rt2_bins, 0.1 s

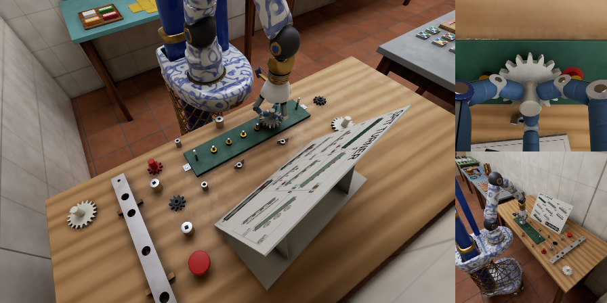R 395 73 887, -1 0 -100, 49 87 0, 15, tips 0 -17 132, 13 7 132, -13 7 132. Base. Camera 771 -299 1423, -51 26 -82, 52 86 -5

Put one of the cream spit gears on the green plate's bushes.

0 128 128 127 128 128 128 254 128 128 128 128 128 128 128 128 128 128 128 128
